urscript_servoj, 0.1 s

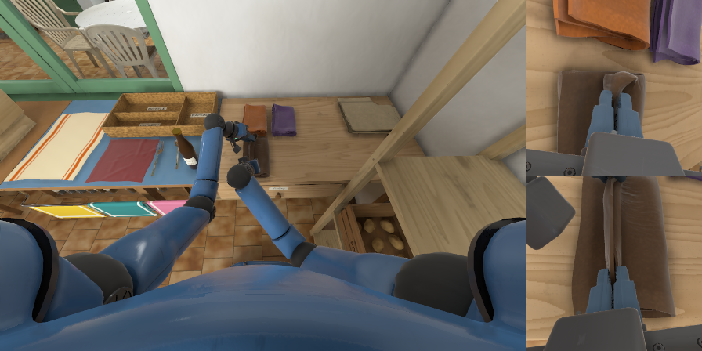R joints -43 14 104 -33 -87 20, 545 53 857, 70 -9 -70, 15 -95 28, 7. L joints -4 32 78 31 -83 9, 696 58 854, 38 -54 -75, -10 -83 55, 7. Torso joints 571. Base. Head 0 58. Camera 99 0 1483, 53 0 -85, 0 -100 0
servoj([-0.7531, 0.2520, 1.8233, -0.5814, -1.5150, 0.3422]) # right
rq_move(237) # right
servoj([-0.0687, 0.5558, 1.3692, 0.5459, -1.4424, 0.1546]) # left
rq_move(235) # left
set_torso([0.571])
set_base([0.000, 0.000, 0.0000])
set_head([-0.0005, 1.0117])

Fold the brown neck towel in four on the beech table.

servoj([-0.7734, 0.2609, 1.7845, -0.5931, -1.4997, 0.3729]) # right
rq_move(236) # right
servoj([-0.0410, 0.5476, 1.3508, 0.5756, -1.4289, 0.1220]) # left
rq_move(240) # left
set_base([0.000, 0.000, -0.0001])
